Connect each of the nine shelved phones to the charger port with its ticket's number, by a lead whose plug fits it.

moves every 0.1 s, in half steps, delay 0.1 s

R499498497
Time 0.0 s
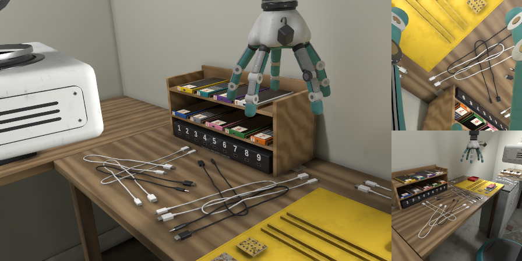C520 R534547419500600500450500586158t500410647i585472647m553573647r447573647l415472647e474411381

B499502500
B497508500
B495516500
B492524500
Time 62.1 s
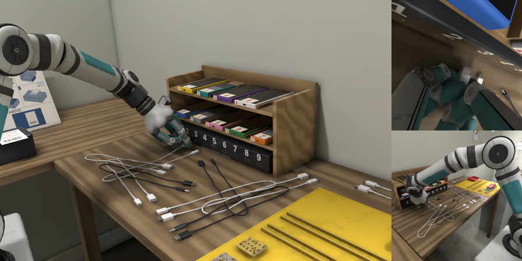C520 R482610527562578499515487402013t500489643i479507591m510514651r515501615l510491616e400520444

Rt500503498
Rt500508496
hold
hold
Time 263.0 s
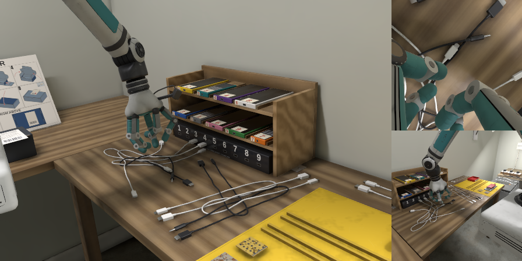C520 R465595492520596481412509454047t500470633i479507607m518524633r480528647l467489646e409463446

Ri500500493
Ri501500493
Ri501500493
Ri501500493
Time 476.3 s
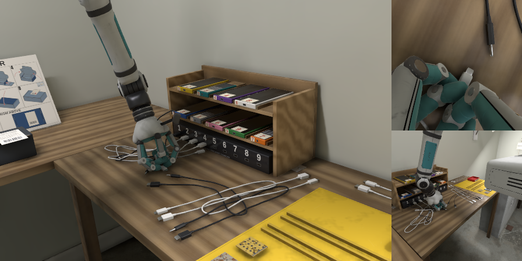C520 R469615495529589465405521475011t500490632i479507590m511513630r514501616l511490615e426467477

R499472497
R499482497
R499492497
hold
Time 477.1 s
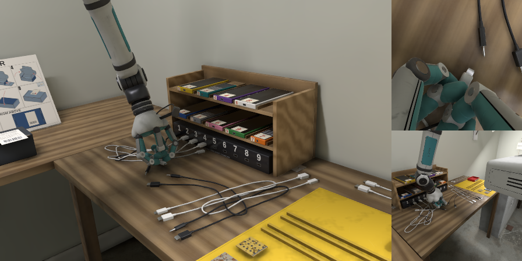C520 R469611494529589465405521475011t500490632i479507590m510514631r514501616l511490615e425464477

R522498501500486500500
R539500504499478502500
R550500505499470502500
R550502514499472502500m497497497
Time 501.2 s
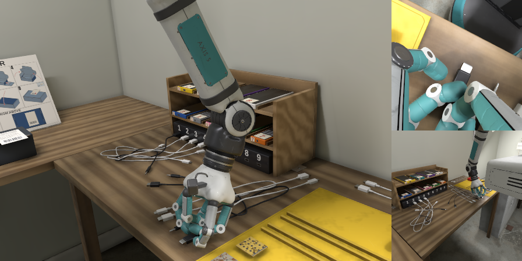C520 R490614412463589474477519595024t500470632i479507591m510512630r514501615l510490616e464469420

hold
R498500499500492500500
R497502501498486499500
R496502503498488499500
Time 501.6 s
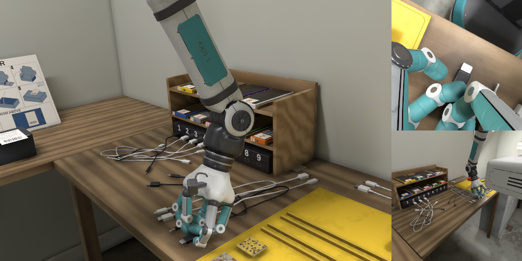C520 R490615412464589472473519594024t500470632i479507591m510512630r514501615l510490616e464469421

R497502501498494499500
R500502500
R500500500500498500500
Rm495497496
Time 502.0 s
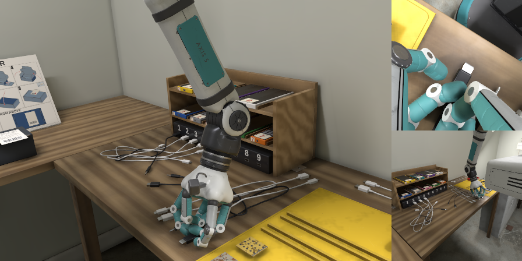C520 R490615412466589469469520593024t500470632i479507591m510512630r514501615l510490616e464470422

Rm496497496
Rm496496496
hold
Rt500503504
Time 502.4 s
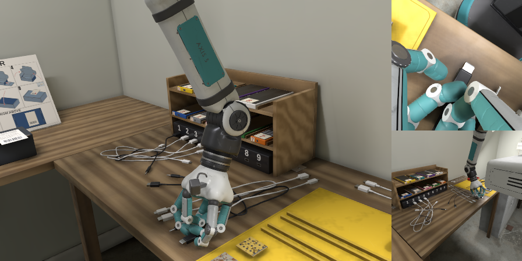C520 R490615412466589469468520593024t500470632i479507591m510512630r514501615l510490616e464470422

hold
Rt500503504
Rt500503503
Rt500505501
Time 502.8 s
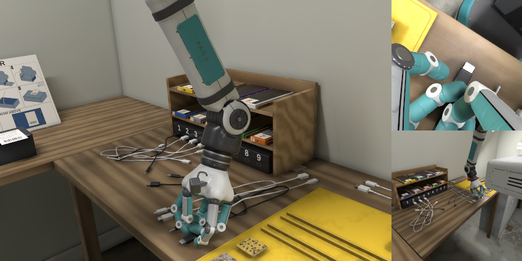C520 R491615412466589469468520593022t500473636i479507591m510512630r514501615l510490616e464469422

Rt500504502
Rt500505501
hold
hold
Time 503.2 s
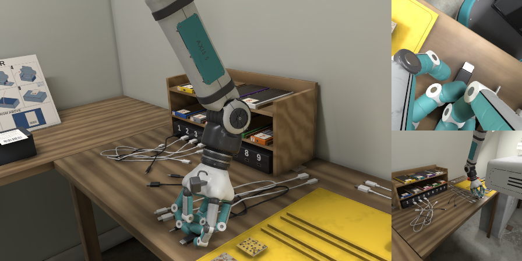C520 R491614412467589469468521593020t500475638i479507591m510512630r514501615l510490616e464469422

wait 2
R493510501
hold
R495510502
Rt500502501
hold
R495500502
R495490502
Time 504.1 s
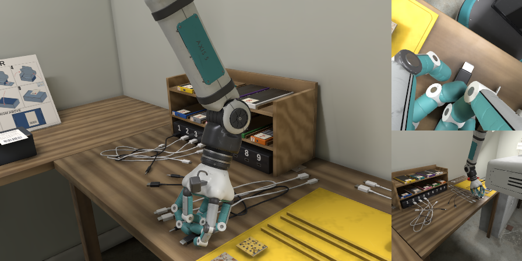C520 R491614412467589468469521593020t500476637i479507591m510512630r514501615l510490616e464469422

R494480499
R497474498
R498482499
R498494499
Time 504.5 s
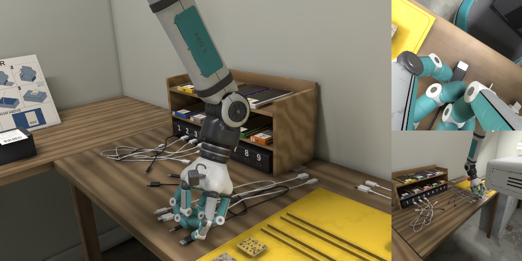C520 R490610412466589469468520593018t500478638i479507591m510512630r514501615l510490616e463466422

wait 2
Rt500495500
hold
Rt500495500
Rt500495500
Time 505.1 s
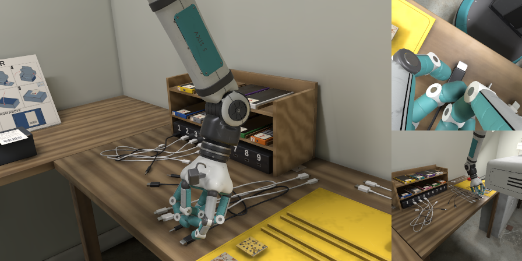C520 R490610412466589469468520593021t500474638i479507591m510512630r514501615l510490616e462466422

Rt500497500
Rt500499499
hold
Rt500501499
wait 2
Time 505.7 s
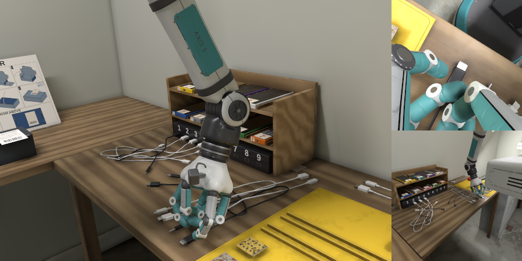C520 R490610412466589469468520593022t500472637i479507591m510512630r514501615l510490616e462466422

R498504499t500499501
R500510500498496499500
R500514500t500499502
R498514499500496500500t500499502
R498510499t500498502
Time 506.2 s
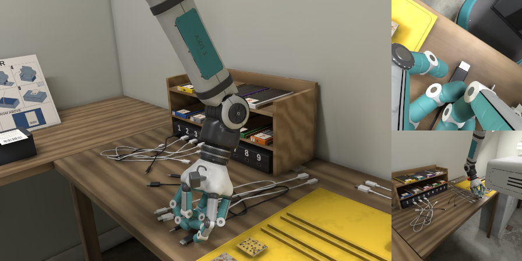C520 R490613412467589468466521592023t500470639i479507591m510512630r514501615l510490616e463468423

R498508499t500498502
R498506499t500498503
Rt500497504
R498506499
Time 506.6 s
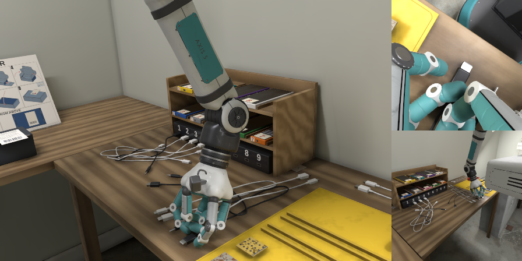C520 R490614412467589467466521592024t500470640i479507591m510512630r514501615l510490616e463469423

Rt500496504
Rt500495504
Rt500494504
Rt500496504
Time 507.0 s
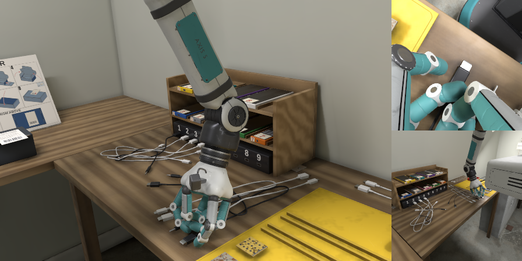C520 R490614412468589467466522591024t500469642i479507591m510512630r514501615l510490616e463469423

Rt500497502
hold
Rt500497502
hold
hold
Rt500498502
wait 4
R497510496
R497512496
Rt500498502
Rt500498502
R497510498
R497500498t500499501
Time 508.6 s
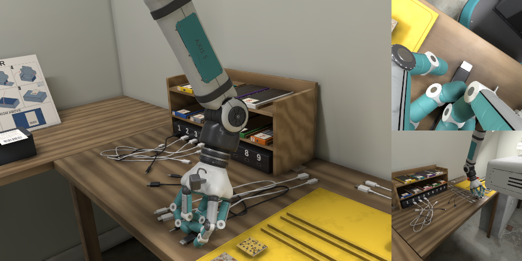C520 R490614412468588466466522591024t500470641i479507591m510512630r514501615l510490616e463469423

R497490496
R497480496
R497474498
R498482499
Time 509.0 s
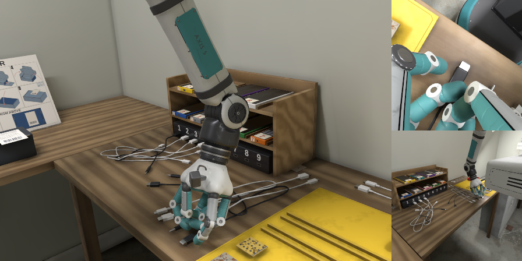C520 R490611412467589468466521592024t500469642i479507591m510512630r514501615l510490616e463467423

hold
hold
hold
R497462498508500490500
R498428499515498481500
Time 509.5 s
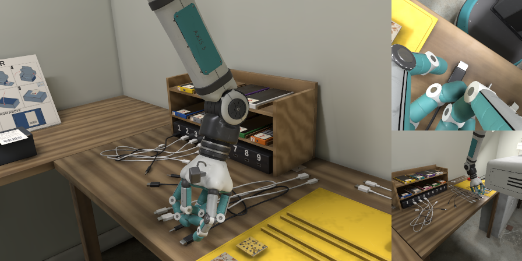C520 R490610412467589468466521592024t500469642i479507591m510512630r514501615l510490616e462465423

R507428508521498482500
R515450518522498489500
R516474513515500494500
R506492506
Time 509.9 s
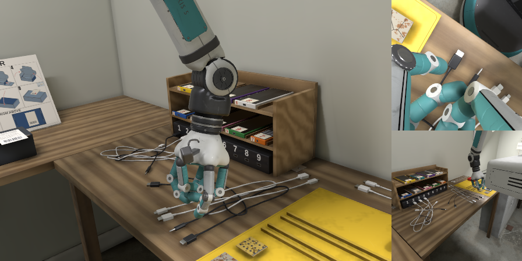C520 R492597414478596481466511593024t500469642i479507591m510512630r514501615l510490616e455449418

hold
hold
R497498498
hold
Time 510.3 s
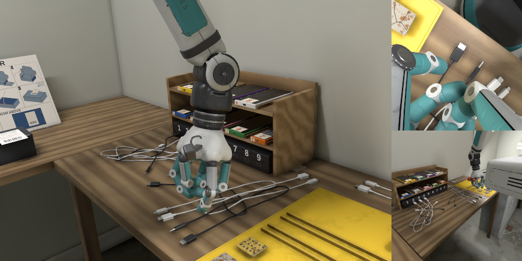C520 R493596415479596483467509594024t500469642i479507591m510512630r514501615l510490616e454448418

Rt500503490i533489549m506511502r477515514l453490534
Rt500501492i595469560m508512503r472522517l384474519
Ri630458532l385473508
Rt500498498r486512505l419483481
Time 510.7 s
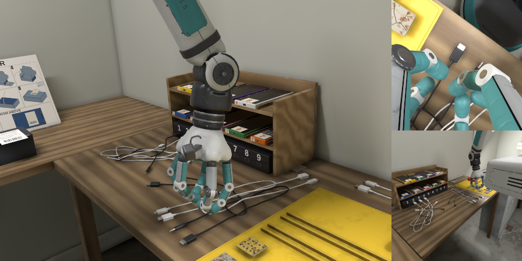C520 R493596415479596483467509594032t500471634i525491649m516521632r493516630l441475654e454448418

Rm501502500r492506502l471494482
Rt500499498i519494487l491499492
Ri509497493l494498494
Ri484505511r503495503l503501502
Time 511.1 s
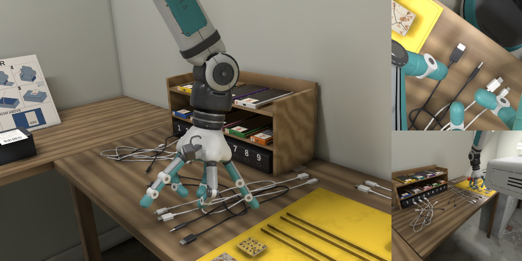C520 R493596415479596483467509594043t500470633i609465632m517524633r483524633l392465633e454448418

Rl507502506
Ri479507514r503496504l513504509
Ri477507511r500500505l522507513
Ri477508509r498503505l522507512
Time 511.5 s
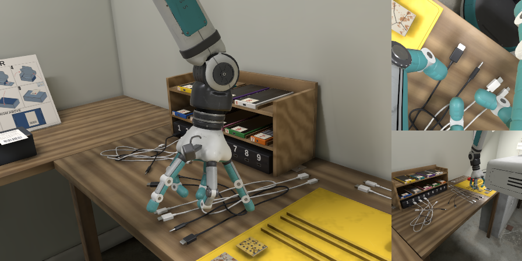C520 R493596415479596483467509594041t500470632i589471646m517524633r485520638l405469643e454448418

Ri476508507r497504505l523508510
Ri476508505r497505505l522507507
Ri476508503r497505505
Ri476508501r497504504l514505502
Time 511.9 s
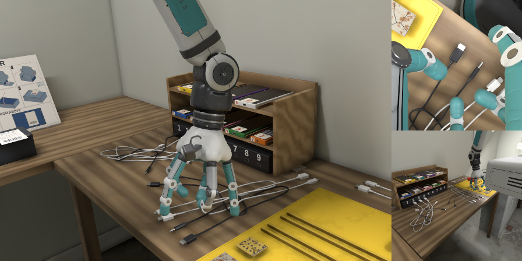C520 R493596415479596483467509594044t500470633i563480653m517524633r482525644l429477654e454448418

Ri476508499l512504501
Ri476508497l511504500
Ri477507495l510503500
Ri477507493l509503499
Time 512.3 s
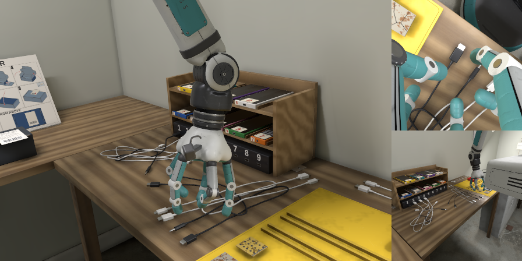C520 R493596415479596483467509594047t500470632i534489653m517524633r480528647l444482655e454448418

Ri478507491l508503499
Ri479507489l507502498
Ri480507488l507502498
Ri482506486l507502497
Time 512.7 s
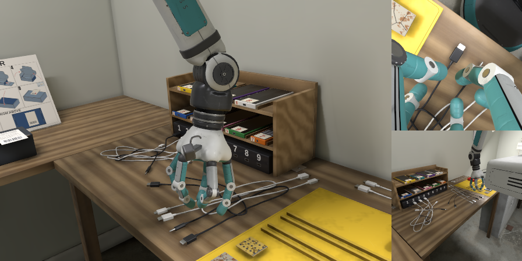C520 R493596415479596483467509594047t500470632i505498640m517524633r480528647l455485653e454448418

Ri483506485l507502497
Ri484505483l507502497
Ri486505482l507502496
Ri490503485l506502497
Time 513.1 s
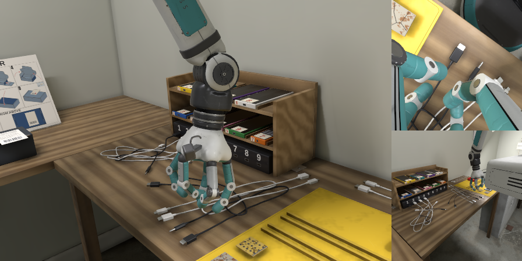C520 R493596415479596483467509594047t500470632i487504624m517524633r480528647l462488650e454448418

Ri494502488
Ri497501490
Ri499500492
Ri500500492
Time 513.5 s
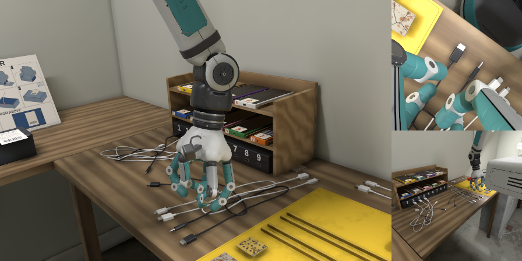C520 R493596415479596483467509594047t500470632i479507607m517524633r480528647l467489647e454448418

Ri500500492
Ri500500492
Ri501500492
Ri501500493
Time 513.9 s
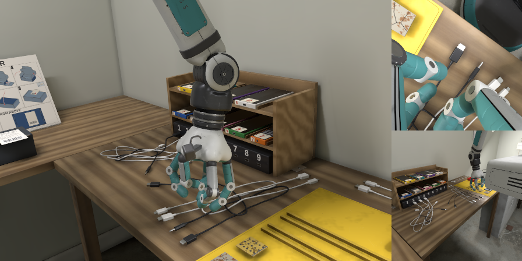C520 R493596415479596483467509594047t500470632i479507598m517524633r480528647l467489647e454448418

hold
Rr506492502l510503501
Rr509488498l515505497
Rr513483491l520507491
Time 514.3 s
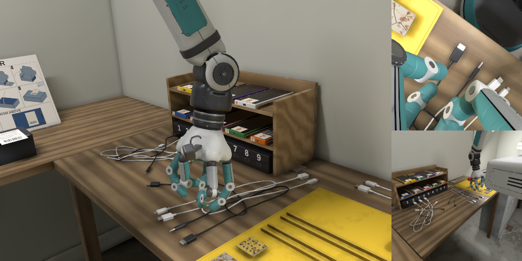C520 R493596415479596483467509594043t500470632i480507593m517524633r484523648l474491648e454448418

Rr513483490l520507489
Rr512484488l519506488
Rr511485486l517506486
Rr509485485l516506485
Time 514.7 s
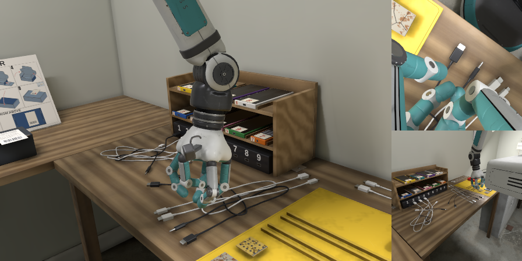C520 R493596415479596483467509594029t500470632i480507593m517524633r498508637l494496637e454448418

Rr507485485l515508485
Rr505484484l513509484
Rr503484484l512510484
Rr502484484l511511483
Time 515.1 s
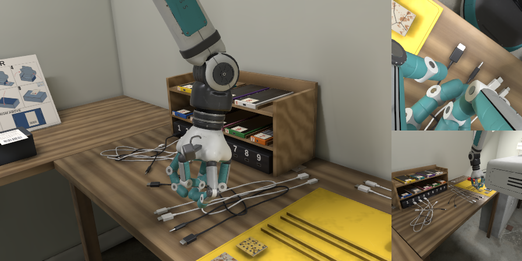C520 R493596415479596483467509594030t500470632i480507593m517524633r508503627l505493627e454448418

Rr501484483l510512483
Rr500484484l509513483
R498508499495500504500r499484483l509514483
R500526500487500511500r499484483l508514483
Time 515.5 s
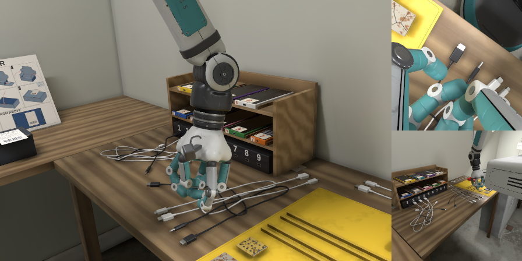C520 R493596415478596482467510594032t500470632i480507593m517524633r512501622l509491621e454448418

R499538502481500514500r499484483l508514483
R499540502478500515500r498484483l508514483
R497530501483500511500r498484483l507514483
R498514499
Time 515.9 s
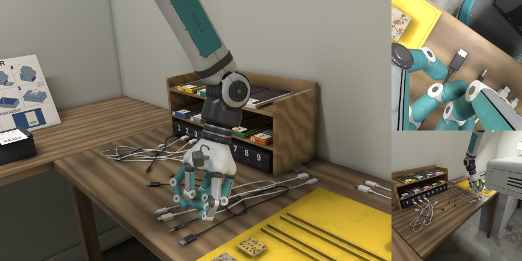C520 R493604415468589468465520592033t500470632i480507593m517524633r513501619l510491618e461462424

Rr497484483l507515483
Rl507514483
hold
R498498499r498487487l505512488
Rl505512488
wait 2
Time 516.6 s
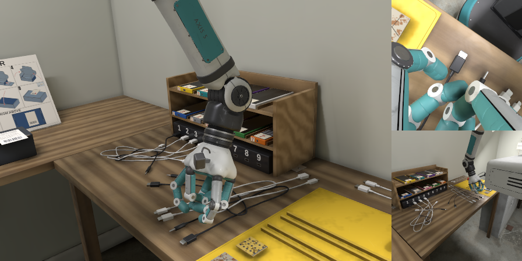C520 R493605415468589468465521591033t500470632i480507592m517524633r514501617l511491617e461462424

Rm496494502
hold
Rm492489492
Rm492489491
Rm492490491
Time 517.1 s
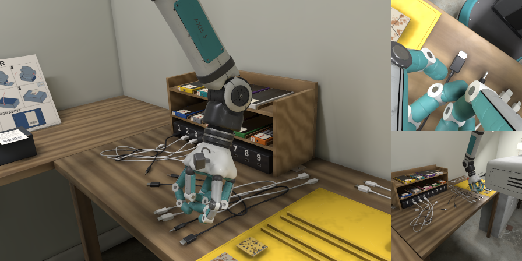C520 R493605415468589468465521591027t500470632i480507592m512516631r514501617l511491617e461462424

Rm493490490l505512488
Rm493490490
Rm493491490l505512488
Rm492491490r497488487
Rm492491490l505512488
hold
Rm492491490l505512488
R498500499m496496496r499495495l502505495
R496510495
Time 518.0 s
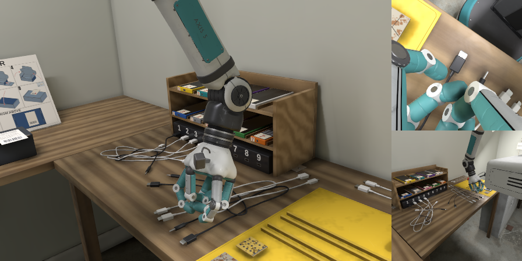C520 R493605415468589468465521591024t500470632i479507591m510512629r514500616l510490615e461462424

R493522492
R489532487m496496496
R487536486
R490530490502500501500
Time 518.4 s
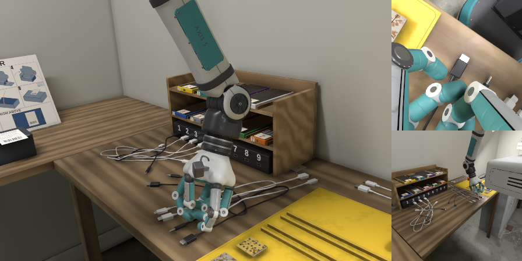C520 R492609413468589468465521591024t500470632i479507591m510512630r513500616l510489615e462465423

R492522493
R495512497500500500500
R497506498
R500502500
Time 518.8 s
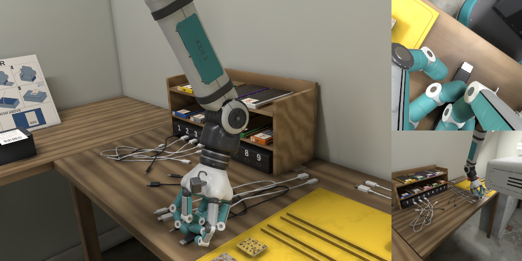C520 R490615412467589468465520592024t500470632i479507591m510512630r513500616l510489615e464469423

R500500500
hold
hold
R498498499t500503504
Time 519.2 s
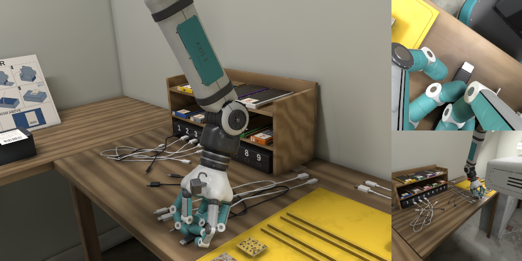C520 R490615412467589468465520591024t500470632i479507591m510512630r513500616l510489615e464470423

hold
Rt500506501
Rt500510496
Rt500510496
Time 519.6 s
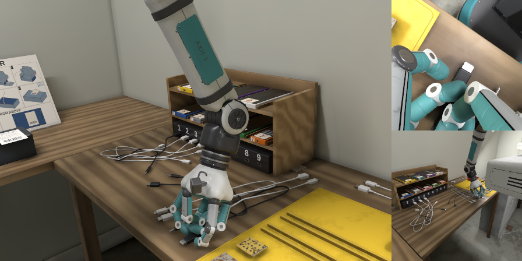C520 R490615412467589468465520591021t500474635i479507591m510512630r513500616l510489615e464469423

Rt500509496
Rt500509495
Rt500509495
Rt500509495
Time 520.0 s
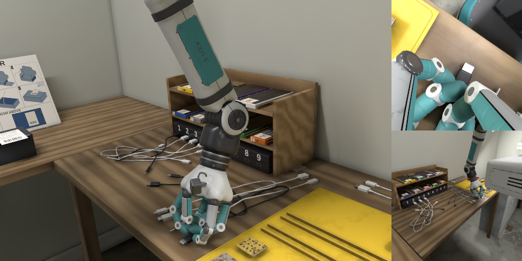C520 R490615412467589468465520591014t500484631i479507590m510512630r513500616l510490615e464469423

Rm496496496
Rt500508496m496496496
Rt500508496
Rt500509494
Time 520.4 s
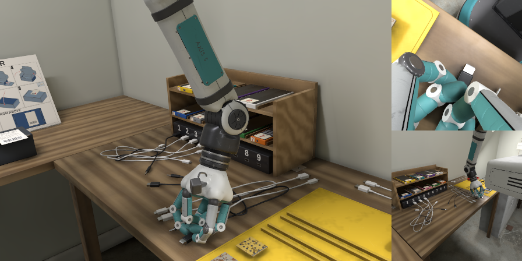C520 R490615412467589468465520591014t500486632i479507590m510514631r513501616l510490615e464469423

Rt500509494
Rt500509494m497495496
hold
Rm497495496
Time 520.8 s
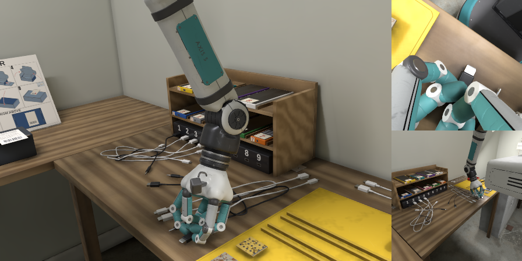C520 R490615412467589468465520591014t500487632i479507590m510515631r513501616l510490615e464469423

hold
hold
hold
hold
R497502501
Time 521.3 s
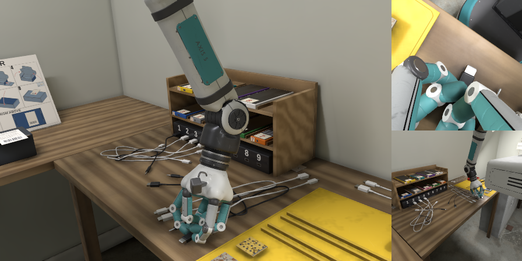C520 R490615412467589468465520592013t500488632i479507590m511516631r513501616l510490615e464469423

R497504501
hold
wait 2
R498494499
R497484498
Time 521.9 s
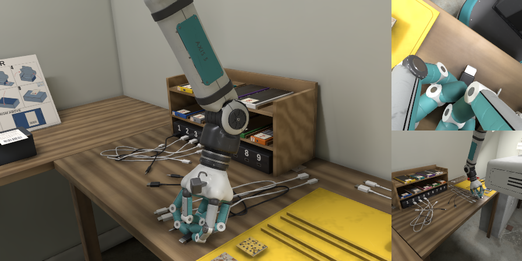C520 R490615412467589468465520592013t500489632i479507590m511516631r513501616l510490615e464469423

R497476498
R498474499
R498482499m497495496
Rt500506495
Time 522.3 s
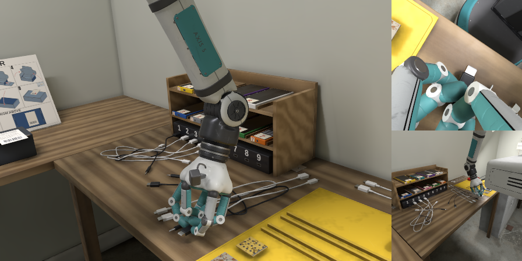C520 R490610412467589468465520591013t500489632i479507590m510516631r513501616l510490615e462466423

hold
hold
R498496503500506500500
R498492508500514500500
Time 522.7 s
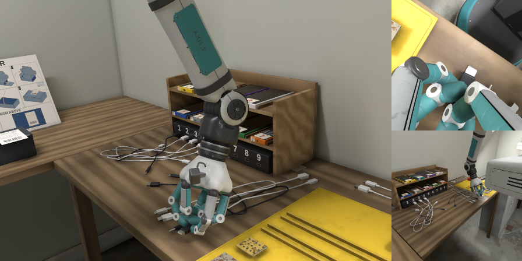C520 R490610412467589469467520592013t500489632i479507590m510517631r513501616l510490615e462465423

R499490511500522500500
R499488513500526500500
R498486515502528501500
R497486517503530499500
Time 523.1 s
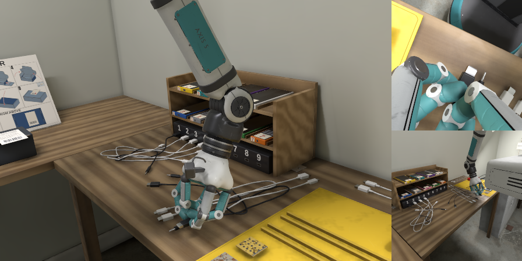C520 R490608415462589474482520596013t500489632i479507590m510517631r513501616l510490615e462465422

R497486514500530500500
R497486514500530500500
R498486515503530499500
R497488514502528501500m498496497
